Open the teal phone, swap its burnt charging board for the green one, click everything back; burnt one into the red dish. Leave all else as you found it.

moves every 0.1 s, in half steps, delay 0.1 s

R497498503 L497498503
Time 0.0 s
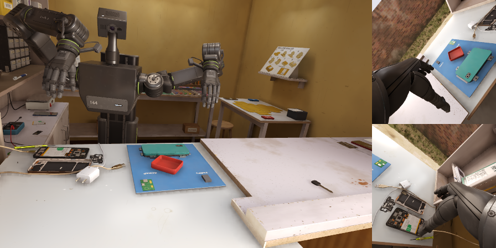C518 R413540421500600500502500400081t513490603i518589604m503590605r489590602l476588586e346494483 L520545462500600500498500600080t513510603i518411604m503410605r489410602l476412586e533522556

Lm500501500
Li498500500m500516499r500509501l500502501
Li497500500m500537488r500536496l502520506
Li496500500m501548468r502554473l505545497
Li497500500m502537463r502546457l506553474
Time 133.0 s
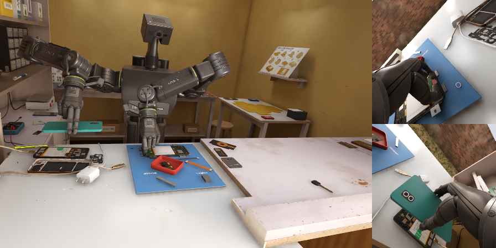C518 R418567421493600497530499405072t513498605i520582605m506582606r491536547l481535543e352519488 L472590437500600500470500595007t514475589i516448591m506462552r492464547l482465543e530514484

L501492502
L503486501t501499502i499502501m500501510r500503508l501502507
L506486504t500497502i499504501
L509492505i500505500r500502507
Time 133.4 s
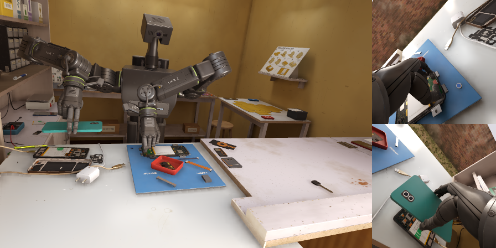C518 R418567421493600497530499405072t513498605i520582605m506582606r491536547l481535543e351519488 L472588437500600500470500595005t514474590i515449592m506464559r492466553l482467548e530513484

L509498505t500497501i500505500
Lt501497500i501505500
L503504503t500497500i500505500
L503506503t500496499
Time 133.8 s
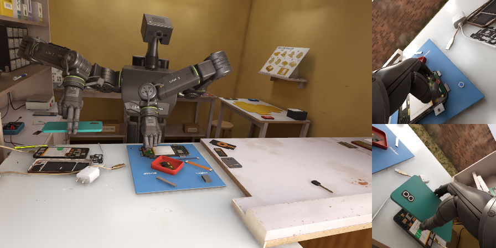C518 R418567421493600497530499405072t513498605i520582605m506582606r491536547l481535543e351519488 L473588437500600500470500595000t515470591i516455592m506464562r492467555l482467550e531513485

L502510504t500496499i500503499
L502510504t500496500
L502514504t500496500
L503516501
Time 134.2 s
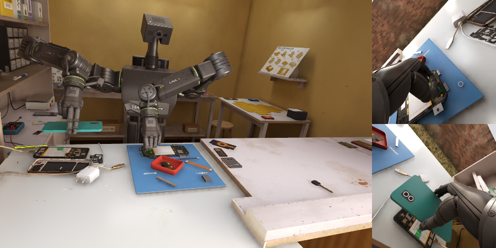C518 R418567421493600497530499405072t513498605i520582605m506582606r491536547l481535543e351519488 L473589437500600500470500595000t514467590i516457591m506464562r492467555l482467550e531513484

Lt500501500i500500501
L503514501t501499499i501502499m500500499l500500499
Lt501496498i501505498m500500497r500500498l500500498
Lt501494498i501505498
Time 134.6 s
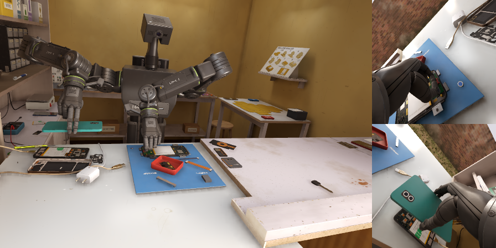C518 R418567421493600497530499405072t513498605i520582605m506582606r491536547l481535543e352519488 L473590437500600499470501595000t515467589i517458590m506463561r492467555l482467549e531514484

Lm500500497r500500497l501500498
Lm500500497l501500498
Lr500500498
hold
L501508502m500500497r500500498l500500498
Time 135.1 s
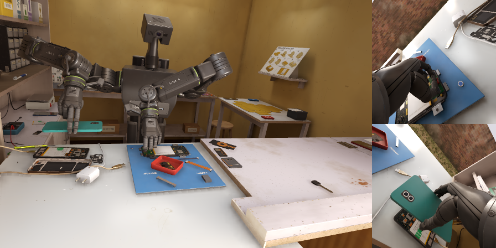C518 R418567421493600497530499405072t513498605i520582605m506582606r491536547l481535543e352519488 L473590437500600499470500595000t515466589i518458589m506463557r492467551l483467547e531514484

L501500502
L499488503502504499500t500496499m500500499e500490506
L497474503500510500500t500499500i499500500m500500503r500500501l500500501e505484511
L492466506500520500500t500504501i498494501m500500505r500500503l500500503
L487464510500530500500t500506501i498491501m500500505
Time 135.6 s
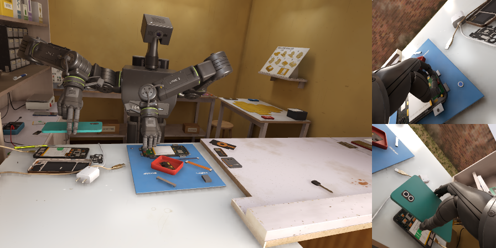C518 R418567421493600497530499405072t513498605i520582605m506582606r491536547l481535543e352519488 L472587437500600500473500596000t514467590i517458591m506464557r492467551l482467546e532512486

L483472511500538500500m500500505
L480480509500542500500r500500502l500500501
L478486509498544501500t500501500i499498500l500500502
L474490511498544501500e512502503
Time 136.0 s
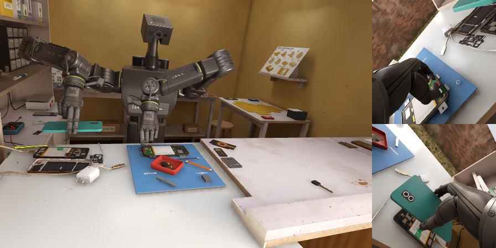C518 R418567421493600497530499405072t513498605i520582605m506582606r491536547l481535543e351519488 L469583438500600500494500600003t514472591i516450591m506464562r492467554l482467548e535511487

L472494512500544500500r500500501
L474498511500542500500
L476504510500542500500r499499501
L478508509501542502500
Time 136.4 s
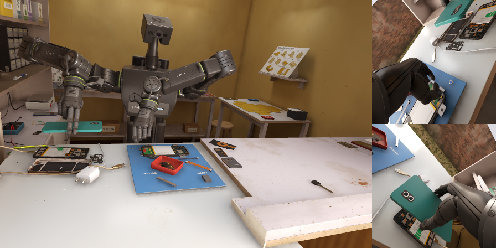C518 R418567421493600497530499405072t513498605i520582605m506582606r491536547l481535543e351519488 L465582440501600500520500598003t514472590i515449591m506464562r492467555l482467550e537512487

L482514510501540502500
L486518508499536503500
L492518506498526501500e507514495
hold
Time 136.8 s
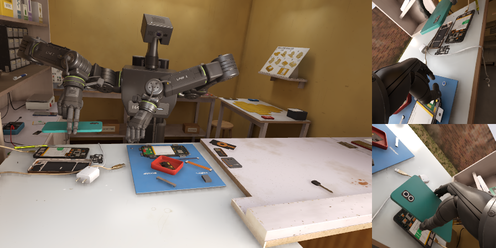C518 R418567421493600497530499405072t513498605i520582605m506582606r491536547l481535543e351519488 L461585441500600500541500591003t514472590i515449591m506464562r491466555l482467550e539515486

L499504503500506500500
hold
hold
L502500504
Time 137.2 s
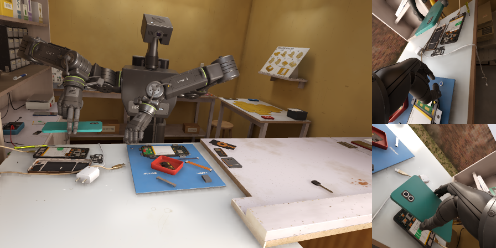C518 R418567421493600497530499405072t513498605i520582605m506582606r491536547l481535543e351519488 L461586441500600500545500589003t514472590i515449591m506464562r491466555l482467550e538515486

L502502504
L500510504
L496518506
L496522506
L497522503
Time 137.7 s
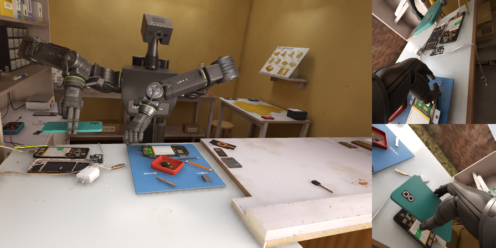C518 R418567421493600497530499405072t513498605i520582605m506582606r491536547l481535543e351519488 L460588441500600500545500589003t514472590i515449591m506464562r491466555l482467550e538517485

L501516502
L501512502
hold
L502502504
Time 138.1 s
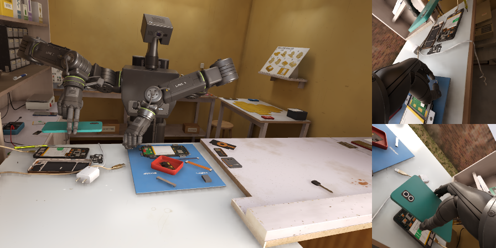C518 R418567421493600497530499405072t513498605i520582605m506582606r491536547l481535543e351519488 L460591441500600500545500589003t514472590i515449591m506464562r491466555l482467550e537518484

hold
Lt500497500i500502500
Lt500495500i500504500
Li500504500
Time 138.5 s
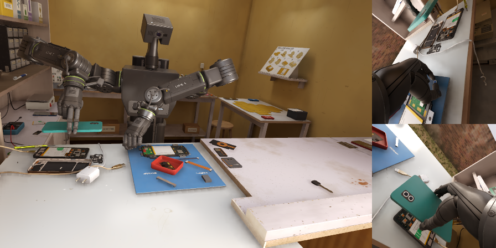C518 R418567421493600497530499405072t513498605i520582605m506582606r491536547l481535543e351519488 L460591441500600500545500589000t514470591i515450591m506464562r491466555l482467550e538518484

Lt500496500i500505500
Lt500499499i500502499
Lt501497497i501504497m500500498r500500498l500500498
Lm500500497
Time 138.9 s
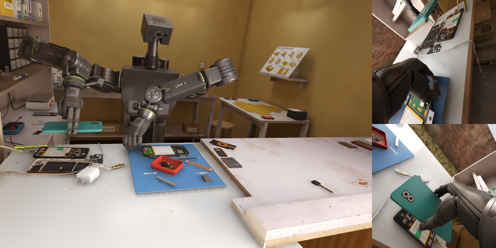C518 R418567421493600497530499405072t513498605i520582605m506582606r491536547l481535543e351519488 L460591441500600500545500589000t514469591i515452592m506464562r491466555l482467550e538518485

Lt501495497i501505497r500500497l501500498
Lt501494498i501505498m500500497l501500498
Lm500500497r500500498
Lr500500498l500500498
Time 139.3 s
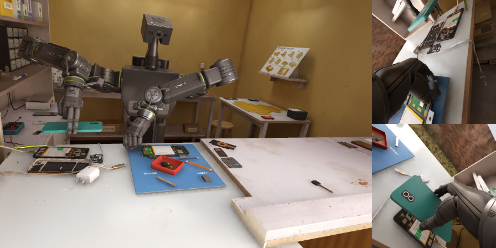C518 R418567421493600497530499405072t513498605i520582605m506582606r491536547l481535543e351519488 L460591441500600500545500589000t515469590i516452591m506463558r491466552l482467547e538518485

hold
Lm500500497r500500498l500500498
L503492501500504500500
L506476500500508500500r500499498l500499498
L511464495500518500500m500499498r500499498
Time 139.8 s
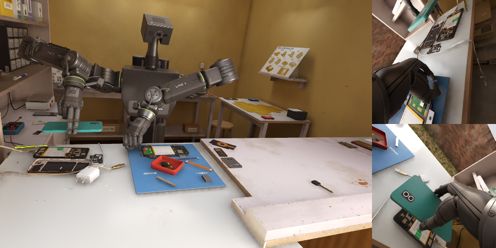C518 R418567421493600497530499405072t513498605i520582605m506582606r491536547l481535543e351519488 L460590441500600500546500589000t515469591i516452592m506463555r492467550l482467545e538518485

L518460492500528500500
L524466490500538500500e534496518
L531472485500542500500r500499499l500499499e537504517
L534478483498544501500
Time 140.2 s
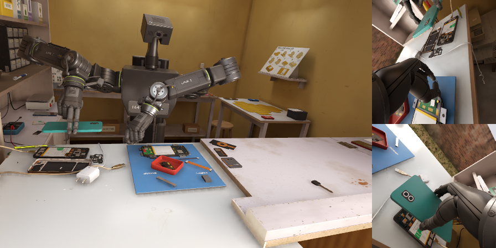C518 R418567421493600497530499405072t513498605i520582605m506582606r491536547l481535543e351519488 L463584440501600500560499580000t515469591i516452592m506462553r492466548l482466544e543517488

L535484481498546501500
L536492483498546501500
L535500481500546500500
L534506483500546500500
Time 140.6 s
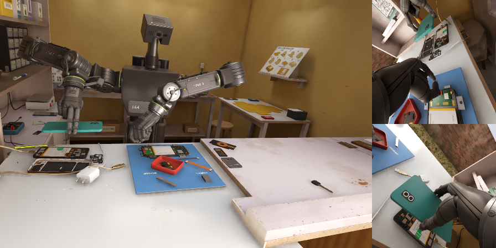C518 R418567421493600497530499405072t513498605i520582605m506582606r491536547l481535543e351519488 L469582436500600500579500562000t515469591i516452592m506462553r492465548l481465543e550523489

L531510485501546502500
Rt501535498i498482501 L526516489498542501500
L520524491498536501500
L513524495498526501500
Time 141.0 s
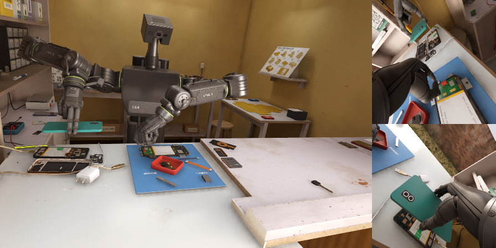C518 R418567421493600497530499405072t513498605i520582605m505582606r491536547l481535543e351519488 L473584433500600500592500540000t515469591i516452592m506462553r492465548l481465543e553533488

L508516499500516500500
hold
hold
L499500503
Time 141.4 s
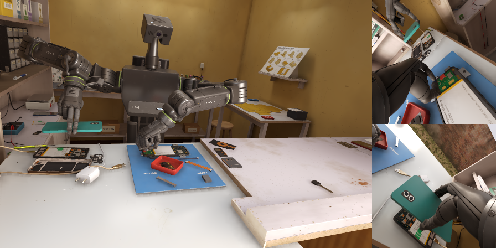C518 R418567421493600497530499405072t513498605i519582605m505582606r491536547l481535543e351519488 L475587433500600500595500531000t515469591i516452592m506462553r492465548l481465543e553536487

hold
L501500502t501493496i501507496r500499499
L501506502t502489494i502510494r500499500
L503514501t502488493i502512493e497502497
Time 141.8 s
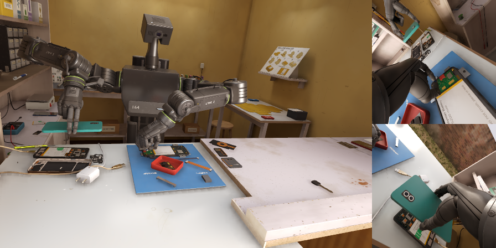C518 R418567421493600497530499405072t513498605i519582605m505582606r491536547l481535543e351519488 L475587433500600500595500531000t515469591i515452592m506462553r492464547l481465543e553536487

L501518502
L501516502r500500499
L501514502
L502514504m500500499
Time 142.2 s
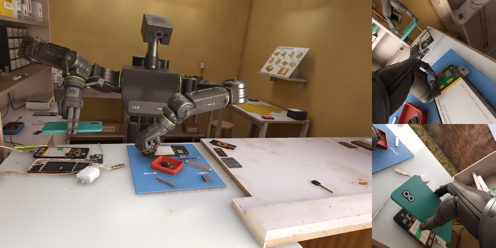C518 R418567421493600497530499405072t513498605i519582605m505582606r491536547l481535543e351519488 L475590432500600500595500531000t515469591i518452592m506462553r492464547l481465543e552536487

Rt500535498
hold
hold
hold
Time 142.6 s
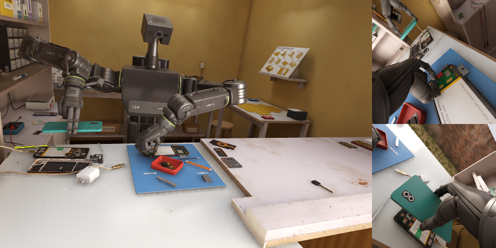C518 R418567421493600497530499405072t512498605i519582605m505582606r491536547l481535543e352519488 L475590432500600500595500531000t514470590i518452591m506462552r492464547l481465543e553537487

L502504504
L502500504t502490495i499509495
L502498504t501497499i500503499
Lt500501500i501500500
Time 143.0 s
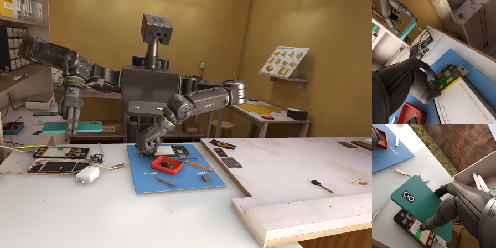C518 R418567421493600497530499405072t512498605i519582605m505582606r491536547l481535543e352519488 L474590433500600500595500531000t513470590i516452591m506462552r492464547l481465543e553537487

Lt501502500i502499500
Lt500503500i501498500
Lt500502500
L501498502i500498500
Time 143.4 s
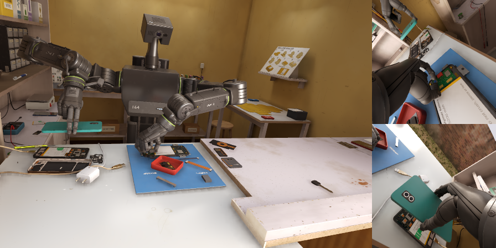C518 R418567421493600497530499405072t512498605i519582605m505582606r491536547l481535543e351519488 L475590433500600500595500531003t514472590i518450591m506462552r492464547l481465543e553537487

hold
L501498502i499499500m500500502r500501501l500500501
L501492502i498499500m500501505l500500502
L503486503500498500500t500502500i498498500r500502505l501502504
L516476497500492500500m500500505l500501503
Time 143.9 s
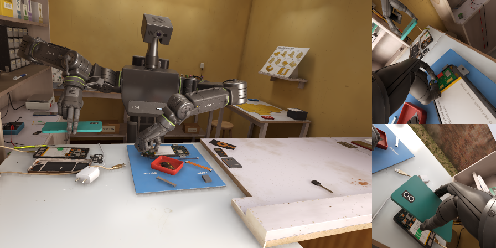C518 R418567421493600497530499405072t512498605i519582605m505582606r491536547l481535543e351519488 L475589432500600500595500531004t514472590i516449591m506463556r492465548l481465545e553536487

L534470492500484500500t501502500i499498500m500500505
L559468486501474502500l501501502
Rt502535498i500482501 L580472479501464502500m499500503r500500502l501501503e538480534
L599480473501458502500i499500500r500499503e542482539
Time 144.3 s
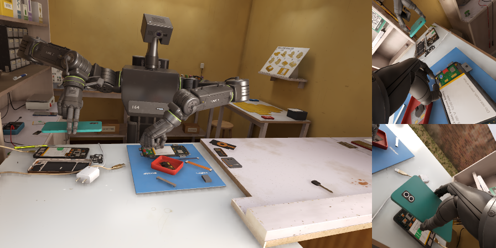C518 R418567421493600497530499405072t512498605i519582605m505582606r491536547l481535543e351519488 L483584430499600500590500543006t515474590i515447591m506463561r492466552l482467548e557534491

L611484471501456502500
L619488467503456501500m500500501r500500502l500500501
L623492468503456501500
L625498467503456501500e534500535
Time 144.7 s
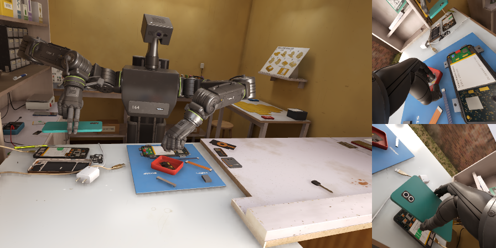C518 R418567421493600497530499405072t512498605i520582605m506582606r491536547l481535543e351519488 L502582424498600501576501565007t515474590i515447591m505463562r492466555l482467550e565532498

L623504468502454499500
Rt503535498 L613508470500454500500
L599510473500456500500
L579514477500462500500
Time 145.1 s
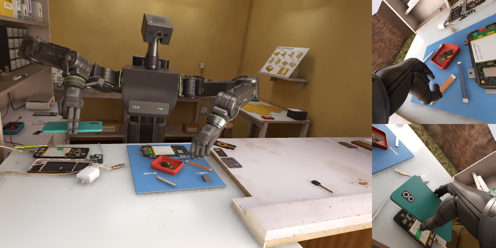C518 R418567421492600497530499405072t513498605i520582605m506582606r491536547l481535543e351519488 L521583419497600502557500582007t515474590i515447591m505463562r492466555l482467550e570533503

L558518484500468500500
L534516492500480500500
L516508497
hold
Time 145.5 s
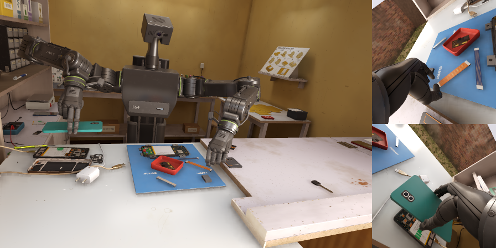C518 R418567421492600497530499405072t513498605i520582605m506582606r491536547l481535543e351519488 L529586417496600502544500590007t515474590i515447591m505463562r492466555l482467550e571534505

hold
hold
L499508503
L498518501
L498524501
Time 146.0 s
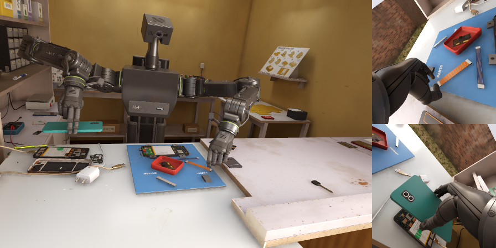C518 R418567421492600497530499405072t513498605i520582605m506582606r491536547l481535543e351519488 L529587417496600501544500590007t515474590i515447591m505463562r492466555l482467550e571534505

L498522501e494502492
L499516503e495500493
L499510503
hold
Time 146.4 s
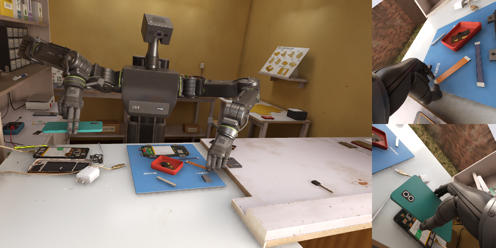C518 R418567421492600497530499405072t513498605i520582605m506582606r491536547l481535543e351519488 L529591416496600502544500590007t515474590i515447591m505463562r492466555l482467550e571534504

hold
hold
Lt500496500i501505500
hold
hold
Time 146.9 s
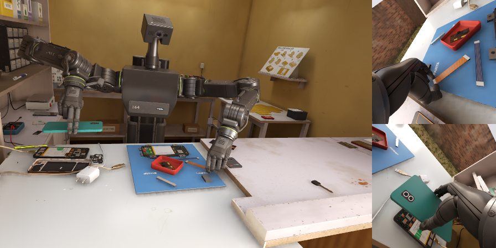C518 R418567421492600497530499405072t513498605i520582605m506582606r491536547l481535543e351519488 L529591416496600501544500590004t515473590i515449592m505463562r492466555l482467550e571535504

Lt500501500i500501500
Lt500498498i500503498m500500499
Lt501495497i501505497m500500497r500500498l500500498
Lt500496498i500503498
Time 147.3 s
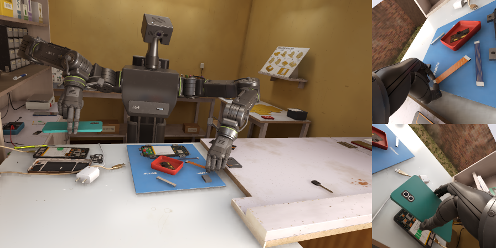C518 R418567421492600497530499405072t513498605i520582605m506582606r491536547l481535543e351519488 L529591416496600501544500590003t515473590i515450591m505463562r492466555l482467550e571535504

Lt501495498i501505498m500500497r500500497l501500498
Lt501494498m500500497l501500498
Lt501493497i501506497r500500498
Li501507497m500500497r500500498l500500498
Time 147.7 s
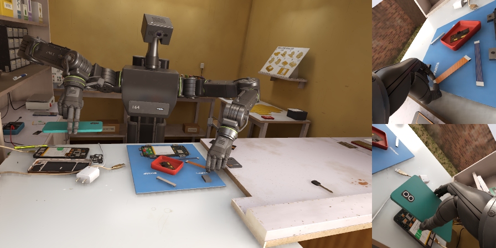C518 R418567421492600497530499405072t513498605i520582605m506582606r491536547l481535543e351519488 L529591416496600501544500590003t515473590i515450592m505463558r492466552l483467547e571535504

hold
Lm500500498r500500498l500500498
Lm500500498r500500498
L499496503500498500500
L493484509500494500500
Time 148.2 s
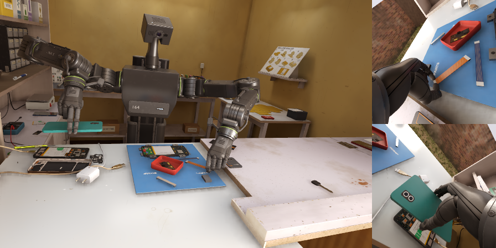C518 R418567421492600497530499405072t513498605i520582605m506582606r491536547l481535543e351519488 L529591416496600501544500590003t515473590i515450592m505463554r492466549l482467545e571535504

L485468517500490500500m500499498r500499498l500499499
L472460531500478500500
L458462544500468500500
L444468558500460500500
